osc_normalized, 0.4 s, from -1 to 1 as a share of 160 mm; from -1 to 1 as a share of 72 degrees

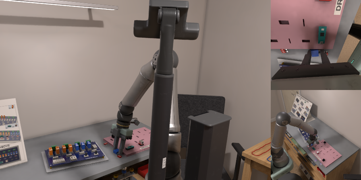R 396 -36 17, -2 22 -98, -99 -10 0, 31. Base. Camera -530 623 625, 75 -61 -25, -62 -78 4

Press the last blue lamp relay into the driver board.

[0.213, 0.059, 0.336, -0.003, -0.002, 0.133, 1.00, 0.000, 0.000, 0.000]
